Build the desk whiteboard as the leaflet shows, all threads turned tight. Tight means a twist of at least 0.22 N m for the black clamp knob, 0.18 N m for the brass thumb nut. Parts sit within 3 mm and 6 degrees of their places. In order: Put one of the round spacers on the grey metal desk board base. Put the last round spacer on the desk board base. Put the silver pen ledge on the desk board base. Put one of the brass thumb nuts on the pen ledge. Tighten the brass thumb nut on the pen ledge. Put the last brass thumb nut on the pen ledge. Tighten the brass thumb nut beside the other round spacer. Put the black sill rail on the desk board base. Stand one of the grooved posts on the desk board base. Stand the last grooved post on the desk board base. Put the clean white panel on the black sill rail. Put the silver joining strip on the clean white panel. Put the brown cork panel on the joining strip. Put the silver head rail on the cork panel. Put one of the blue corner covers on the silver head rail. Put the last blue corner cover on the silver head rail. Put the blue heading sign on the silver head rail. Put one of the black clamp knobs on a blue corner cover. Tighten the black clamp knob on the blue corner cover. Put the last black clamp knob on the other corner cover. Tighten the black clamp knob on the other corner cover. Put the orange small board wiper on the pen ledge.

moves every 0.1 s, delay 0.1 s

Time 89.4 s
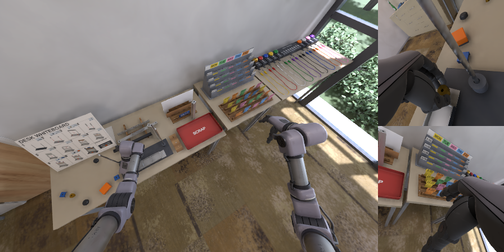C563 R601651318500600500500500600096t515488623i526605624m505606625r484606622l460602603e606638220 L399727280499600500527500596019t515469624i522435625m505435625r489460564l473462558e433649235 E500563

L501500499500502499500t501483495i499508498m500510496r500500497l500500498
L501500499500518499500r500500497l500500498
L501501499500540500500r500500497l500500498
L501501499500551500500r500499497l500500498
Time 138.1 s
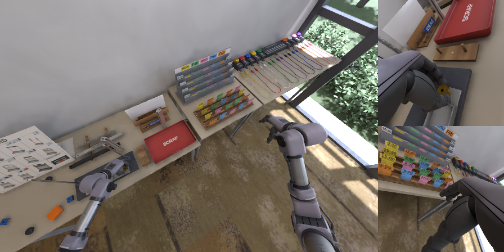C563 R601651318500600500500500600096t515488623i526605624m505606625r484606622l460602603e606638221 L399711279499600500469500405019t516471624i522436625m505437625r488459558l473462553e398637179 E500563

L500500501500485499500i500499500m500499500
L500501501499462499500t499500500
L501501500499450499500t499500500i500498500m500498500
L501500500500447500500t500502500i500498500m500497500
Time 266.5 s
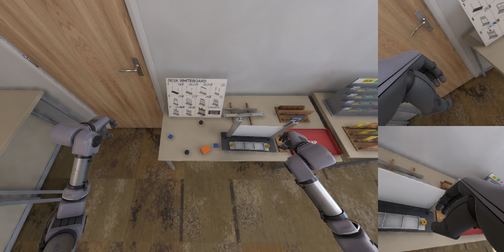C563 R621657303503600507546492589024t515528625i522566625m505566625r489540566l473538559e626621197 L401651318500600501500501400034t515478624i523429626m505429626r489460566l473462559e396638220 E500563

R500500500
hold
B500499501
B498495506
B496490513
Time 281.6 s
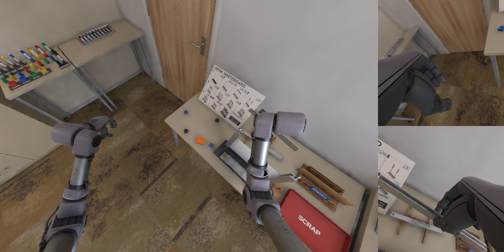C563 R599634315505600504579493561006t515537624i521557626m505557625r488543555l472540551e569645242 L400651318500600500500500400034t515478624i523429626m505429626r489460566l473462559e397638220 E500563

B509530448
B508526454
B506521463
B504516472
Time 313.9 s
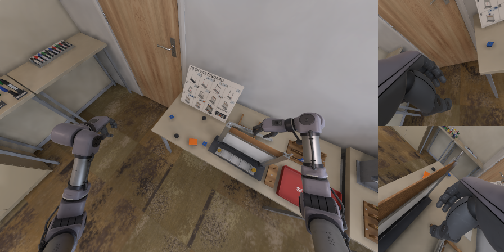C563 R601665318494600502405494532038t515521624i523573625m505573626r489540566l473538559e611629235 L401651317500600501500501400034t515478624i523429626m505429626r489460566l473462559e396638220 E500563

R499499503 B536494549
B543493559
B548493566
B552493572
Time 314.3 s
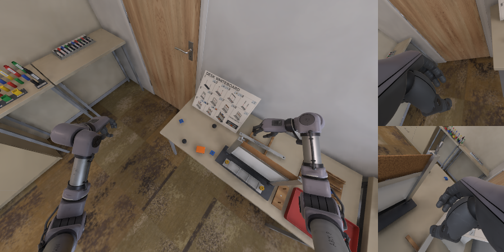C563 R601665318494600502405494532038t515521624i523573625m505573626r489540566l473538559e611629235 L401651318500600501500501400034t515478624i523429626m505429626r489460566l473462559e396638220 E500563

B553492573
B550492569
B546493563
B540494555
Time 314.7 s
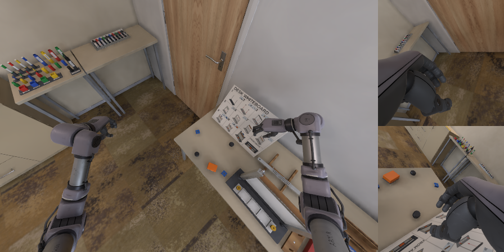C563 R601665318494600502405494532038t515521624i523573625m505573626r489540566l473538559e610629235 L401651318500600501500501400034t515478624i523429626m505429626r489460566l473462559e396638219 E500563

B532495545
B523496532
B513498518
hold
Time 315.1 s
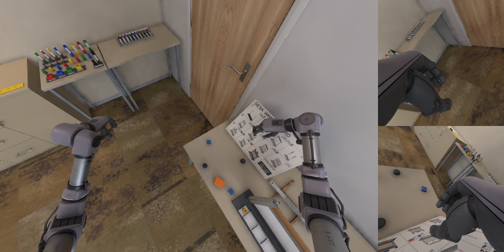C563 R601665318494600502405494532038t515521624i523573625m505573626r489540566l473538559e610629235 L400651318500600501500501400034t515478624i523429626m505429626r489460566l473462559e396638219 E500563

hold
hold
hold
hold
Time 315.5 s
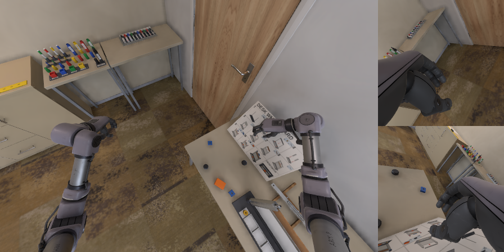C563 R601665318494600502405494532038t515521624i523573625m505573626r489540566l473538559e611629235 L401651317500600501500501400034t515478624i523429626m505429626r489460566l473462559e396638220 E500563

hold
hold
R503501492500497500500
R507503483500494500500
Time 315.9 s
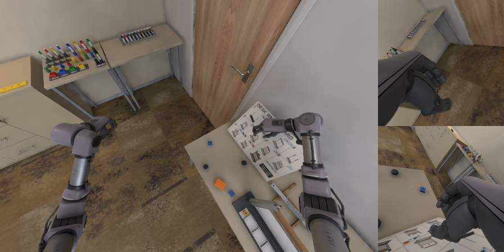C563 R601665318494600502405494531038t515521624i523573625m505573626r489540566l473538559e611629235 L401651318500600501500501400034t515478624i523429626m505429626r489460566l473462559e396638220 E500563

R512507469500489500500
R517510458500485500500
R520512453500484500500
R521513452500483500500
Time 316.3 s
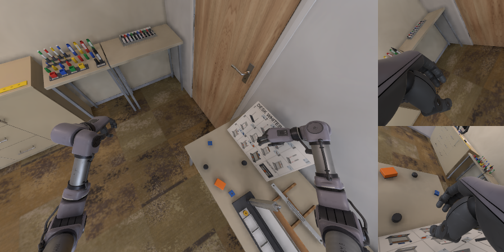C563 R607668303494600501401494514038t515521624i523573625m505573626r489540566l473538559e618626225 L401651318500600501500501400034t515478624i523429626m505429626r489460566l473462559e396638220 E500563

R522514452499484500500
R522515453499485500500
R523516454500486500500
R524517454500487500500
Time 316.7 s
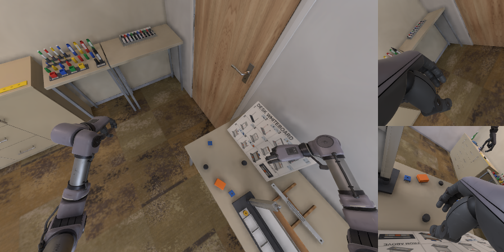C563 R618676279495600500401495487038t515521624i523573625m505573626r489540566l473538559e631613209 L401651318500600501500501400034t515478624i523429626m505429626r489460566l473462559e396638220 E500563

R525518455499488500500
R524519457499489500500
R525520457500490500500
R526521457500490500500
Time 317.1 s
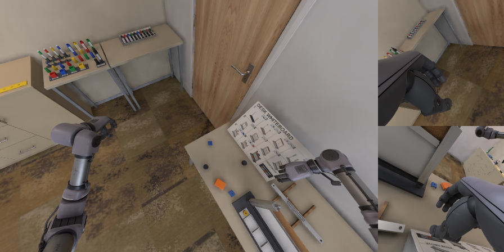C563 R627683262495600499404495472038t515521624i523573625m505573626r489540566l473538559e635605203 L401651318500600501500501400034t515478624i523429626m505429626r489460566l473462559e396638220 E500563

R527522457500490499500
R525522459500491499500
R525522460499491500500
R526522458499491500500
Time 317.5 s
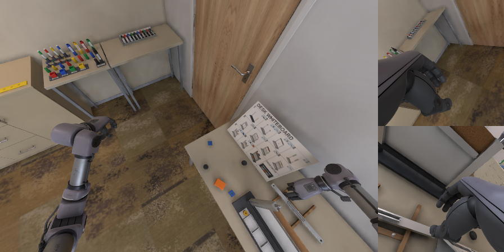C563 R641694241495600498410495457038t515521624i523573625m505573626r489540566l473538559e637601196 L401651318500600501500501400034t515478624i523429626m505429626r489460566l473462559e396638220 E500563

R526522459500491499500
R524520462500492499500
R517515471500494499500
R511510482500496499500
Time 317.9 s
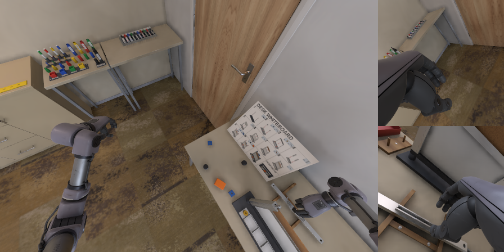C563 R650702226495600498415495448038t515521624i523573625m505573626r489540566l473538559e635604193 L401651318500600501500501400034t515478624i523429626m505429626r489460566l473462559e396638220 E500563

R506505492
R502502498499499500500
R500500500
hold
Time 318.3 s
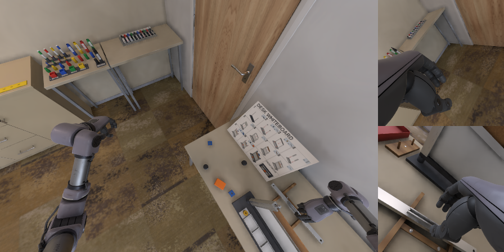C563 R652704223496600497416495445038t515521624i523573625m505573626r489540566l473538559e634606192 L400651318500600501500501400034t515478624i523429626m505429626r489460566l473462559e396638220 E500563

R500501501
R501507500
R501515500
R501521499500500499500
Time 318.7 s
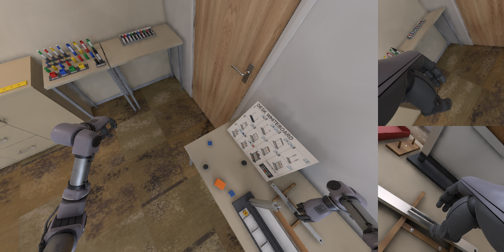C563 R652706223496600497416495445038t515521624i523573625m505573626r489540566l473538559e633608193 L401651318500600501500501400034t515478624i523429626m505429626r489460566l473462559e396638220 E500563

R500523500
R500519500
R500513500
R500506500
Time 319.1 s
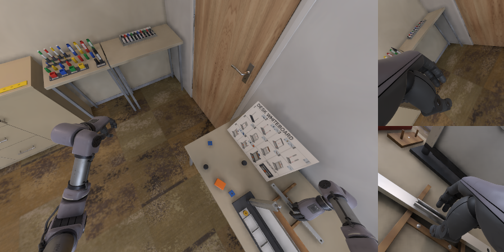C563 R652714223496600497416496445038t515521624i523573625m505573626r489540566l473538559e627620196 L400651318500600501500501400034t515478624i523429626m505429626r489460566l473462559e396638220 E500563

hold
hold
Rt500502500i500498500m500498500
Rt500506500i500495500m500495500
Rm500495500
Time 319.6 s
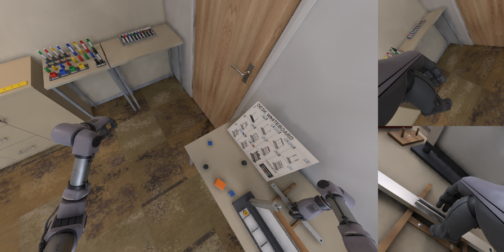C563 R652715223497600497417496445036t515522624i523572625m505572626r489540566l473538559e626621197 L401651318500600501500501400034t515478624i523429626m505429626r489460566l473462559e396638220 E500563

Rt500505500i500495500m500494500
Rt500504500i500495500m500494500
Rt500504500i500495500m500494500
Rt500504500i500495500m500494500
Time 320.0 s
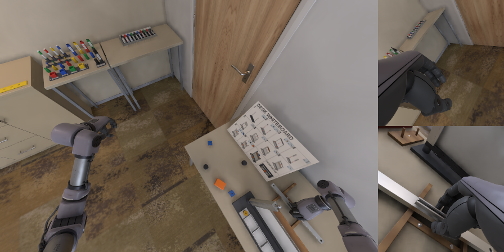C563 R652715223497600497417496445022t515528624i522565625m505564626r489540566l473538559e626621197 L401651318500600501500501400034t515478624i523429626m505429626r489460566l473462559e396638220 E500563

Rt500499500i500495500m500499500
Rt500501500i500499500m500498499
R500501500t501513496i500496498m500494497r500500499l500500499
Rt502524492i499491496m500489495r500500497l500500497
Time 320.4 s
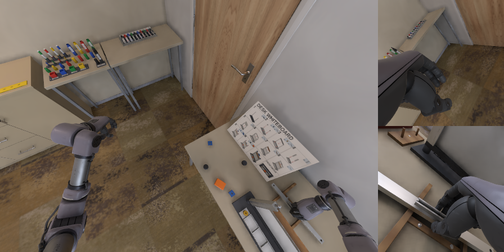C563 R653715223497600497417496445020t515528625i522563626m505562626r489540566l473538559e626621197 L401651318500600501500501400034t515478624i523429626m505429626r489460566l473462559e396638220 E500563

Rt503529489i499487496m500486494
R500499500i499487496r500500497
R500496500m500486494r500500497l500500498
R500493500i499487495l500500498
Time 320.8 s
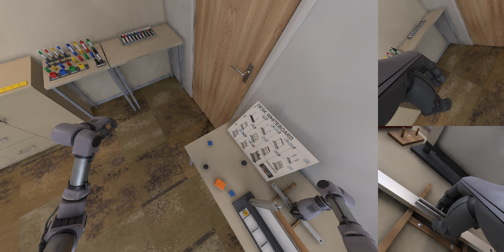C563 R652715223497600497417496445016t515531624i522562625m505562625r489540562l473538556e626621197 L400651318500600501500501400034t515478624i523429626m505429626r489460566l473462559e396638220 E500563

R501487500r500500497l500500498
R501482500r500501497l500501498
R501482500
R500487500r500501498l500501498
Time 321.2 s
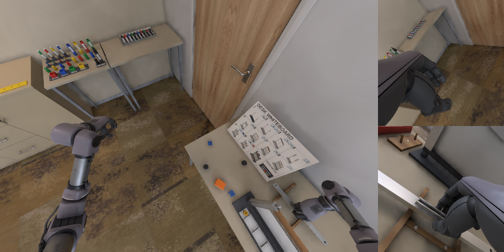C563 R653708223497600497417496445016t514531624i522562625m505562625r488541558l473539553e631613193 L401651318500600501500501400034t515478624i523429626m505429626r489460566l473462559e396638220 E500563

R499493500
hold
Rr500501499l500501499
hold
hold
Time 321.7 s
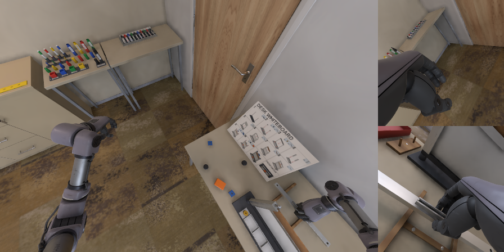C563 R652707223497600497417496445016t514531624i522562625m505562625r488542556l472540551e632610193 L400651318500600501500501400034t515478624i523429626m505429626r489460566l473462559e396638220 E500563

hold
R493499502
R482499503500501500500
R468499505
R457498508500502501500
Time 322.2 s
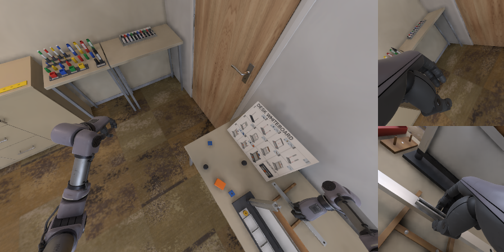C563 R647707224497600497416496446016t515531624i522562625m505562625r488542556l472540551e633609191 L401651318500600501500501400034t515478624i523429626m505429626r489460566l473462559e396638220 E500563

R453497514500506501500
R457496518500509501500
R470496518501510501500
R482497516501510500500
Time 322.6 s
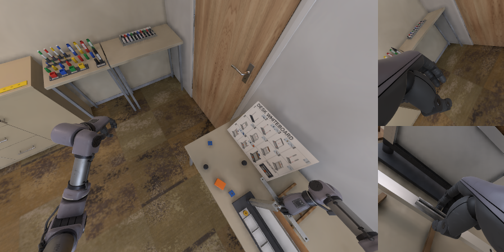C563 R628705230496600498411495454016t514531624i522562625m505562625r488542556l472540551e634605188 L400651318500600501500501400034t515478624i523429626m505429626r489460566l473462559e396638220 E500563

R486494520500512500500
R483490526500513501500
R481483534500512501500
R480475538500509500500
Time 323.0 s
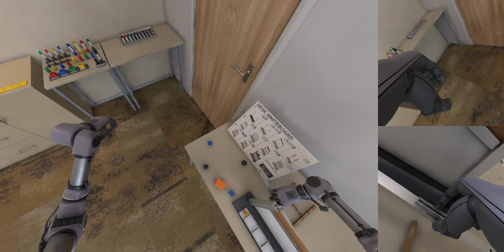C563 R620702240496600498405495471016t514531624i522562625m505562625r488542556l472540551e634605189 L400651318500600501500501400034t515478624i523429626m505429626r489460566l473462559e396638220 E500563

R479470540501508500500
R480469540501507500500
R481470539500506500500
R481470539500506501500
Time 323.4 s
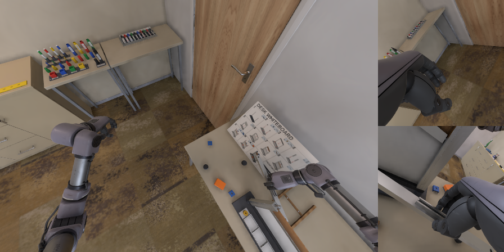C563 R610688259496600499402496483016t514531624i522562625m505562625r488542556l472540551e636603196 L401651318500600501500501400034t515478624i523429626m505429626r489460566l473462559e396638220 E500563

R482469540500507501500
R484470540500508500500
R490476534501508500500
R494481528501508500500
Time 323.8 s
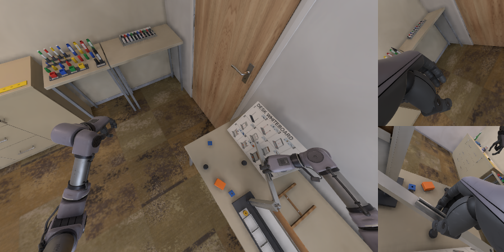C563 R604675276496600500400496494016t514531624i522562625m505562625r488542556l472540551e633610203 L400651318500600501500501400034t515478624i523429626m505429626r489460566l473462559e396638220 E500563

R497485522500508500500
R497487520500508500500
R494482524500511500500t505527489r500501499
R490475529500515500500
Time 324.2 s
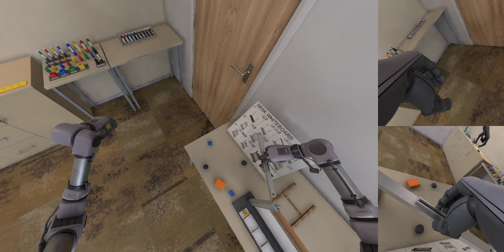C563 R602669284496600500400496506016t514531624i522562625m505562625r488542556l472540551e632612206 L401651318500600501500501400034t515478624i523429626m505429626r489460566l473462559e396638220 E500563

R487471529501518500500
R486472525501518500500
R486472523500518500500
R487473524500518501500
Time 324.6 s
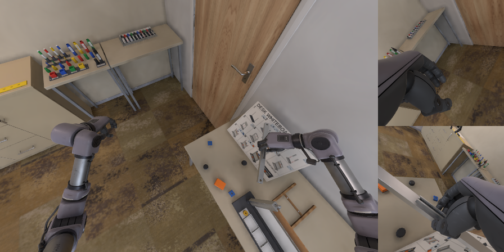C563 R596657297496600501405496532016t516531624i522563625m505562625r488543555l472540551e631613211 L401651318500600501500501400034t515478624i523429626m505429626r489460566l473462559e396638220 E500563

R489474524501519501500t502526490i499486495m500487494
R493476524501519500500
R497478525500518500500
R500478526500518500500
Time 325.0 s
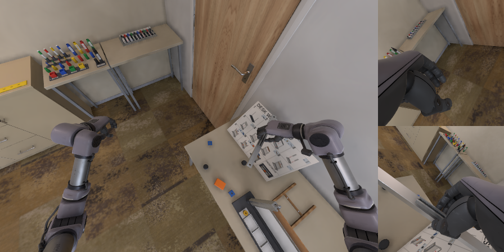C563 R592646307496600503418495557016t516531624i522562625m505562625r488543555l472540551e628616215 L401651318500600501500501400034t515478624i523429626m505429626r489460566l473462559e396638220 E500563

R503481523500516500500
R505485519500514500500
R506487518500513499500
R506488517500513499500
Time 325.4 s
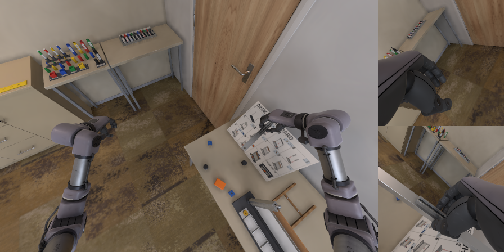C563 R594638317496600503434495575016t516531624i522562625m505562625r488543555l472540551e622622224 L401651318500600501500501400034t515478624i523429626m505429626r489460566l473462559e396638220 E500563

R507487516500515500500
R508486514500518500500
R508487510500518500500
R507488507500518499500
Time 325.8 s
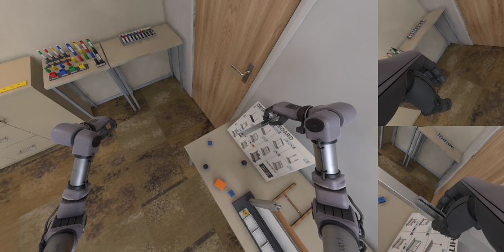C563 R597632324497600504457496590016t516531624i522562625m505562625r488543555l472540551e616625231 L401651318500600501500501400034t515478624i523429626m505429626r489460566l473462559e396638220 E500563

R507489504501519499500
R507491501500519500500
R507492497500518500500
R507492496500518500500
